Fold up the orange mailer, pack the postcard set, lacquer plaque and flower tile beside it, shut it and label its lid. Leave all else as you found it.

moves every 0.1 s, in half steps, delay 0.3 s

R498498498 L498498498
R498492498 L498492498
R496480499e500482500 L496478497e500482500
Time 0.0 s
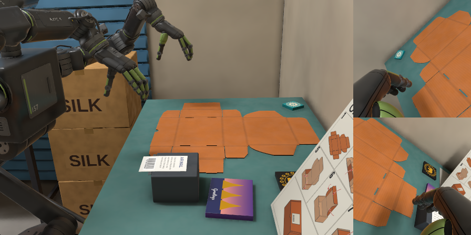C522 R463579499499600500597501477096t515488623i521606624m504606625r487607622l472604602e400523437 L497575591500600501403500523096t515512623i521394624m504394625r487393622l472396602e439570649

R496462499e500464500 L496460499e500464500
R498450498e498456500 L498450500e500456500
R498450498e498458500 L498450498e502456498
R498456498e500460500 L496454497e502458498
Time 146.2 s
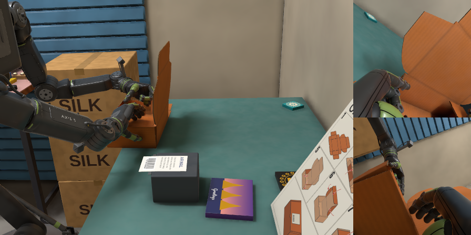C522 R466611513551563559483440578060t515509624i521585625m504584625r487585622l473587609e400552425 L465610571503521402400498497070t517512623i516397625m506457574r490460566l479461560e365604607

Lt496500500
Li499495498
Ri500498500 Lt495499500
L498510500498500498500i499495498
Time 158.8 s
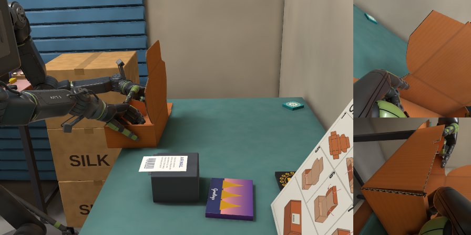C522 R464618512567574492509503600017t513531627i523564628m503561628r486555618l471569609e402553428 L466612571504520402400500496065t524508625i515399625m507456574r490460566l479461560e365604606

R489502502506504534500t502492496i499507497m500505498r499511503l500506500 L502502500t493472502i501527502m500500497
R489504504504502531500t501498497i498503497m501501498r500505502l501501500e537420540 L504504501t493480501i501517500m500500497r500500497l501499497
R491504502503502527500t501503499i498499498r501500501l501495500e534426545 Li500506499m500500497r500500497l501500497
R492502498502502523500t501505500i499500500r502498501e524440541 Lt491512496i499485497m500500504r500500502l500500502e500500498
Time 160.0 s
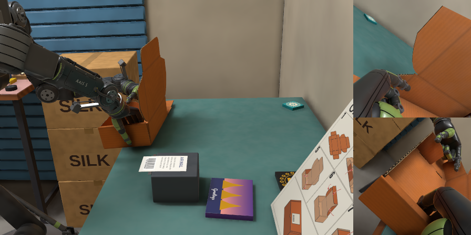C522 R459622513521598498509500600017t515534622i520567624m504564624r487566622l472568610e412535438 L467612570504520402400500496074t518516621i515398625m507456575r490460565l479461560e367604605

R492506500499500504500t501500500i501502500m500500501 Lt487493500
Rt500499500 Lt491492501i500501500
R496504499t500497501i500503501 Lt488490501
Rt500499501i499501501m501498500r500498500l500498500 Lt493491501
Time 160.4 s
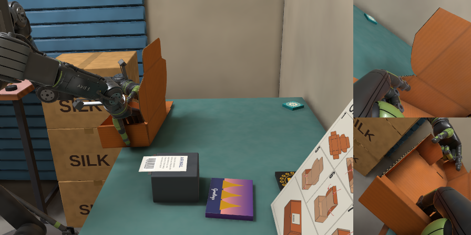C522 R458622514515599499508500600019t514532623i521567624m504565625r487564622l472566610e412537437 L467611571504520402400500496072t516515622i515400626m507456575r490460566l479461560e367604605

Lt488492499
Rt501497500i500497500m500502500r500504500l500504500 Lt493496499
Rm500503500 Lt493497499
Lt491497499
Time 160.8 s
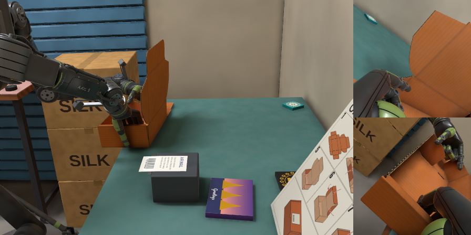C522 R457623514514599499508500600023t514530624i521570625m504565625r487563622l472565610e412538437 L467612571504520402400500496064t517508624i515401626m507456575r490460566l479461560e367604605

Rm500501500 Lt492497500
Lt493498500
Ri500498500m500499500 Lt494498500
hold
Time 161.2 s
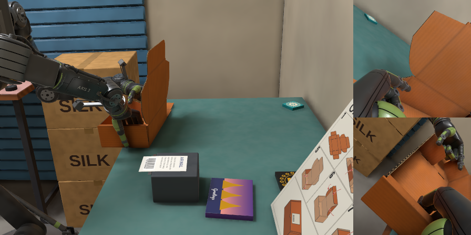C522 R457623514514599499508500600026t515527624i521568625m504568625r487568622l472569610e412537437 L467612571504520402400500496063t518506623i515401626m507456575r490460566l479461560e367604605

Lt493498500
Ri500498500 Lt491498500i499500500
Lt492498501
Rt500504501m500495500r500494500l500494500
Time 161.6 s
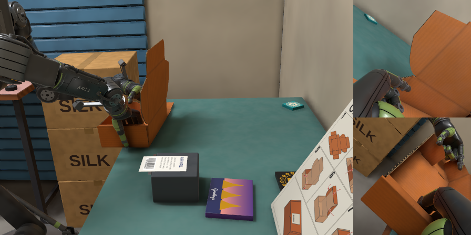C522 R457623514514599499508500600026t515527624i521568626m504567625r487568622l472569610e412537437 L467612571504520402400500496062t521506623i515401626m507456575r490460566l479461560e367604605

R499498496i500499500 Lt491498501
R499498494t500504500m500499499r500494500l500494500 Lt491497500i501500500
R498500491t500506499m500500499r500494500l501494500 Lt490497500
R498500491r500499500l501494500 Lt490497500
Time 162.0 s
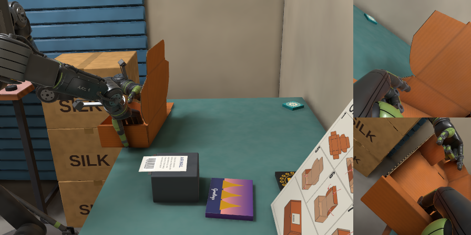C522 R457623514514599499508500600023t515529625i521568626m504565626r487563622l472565610e412537437 L467612571503520402400500496063t521507624i514401626m507456575r490460566l479461560e367604605

R498500491t500501500i500496499r500498499l500497500
R500500492t501512496i500490497m500495498r501497498l500503500
R500500492t502522491i499484495m500492497r501494498 Lt489498500
Rt503529488i499481494m500491497r501494498
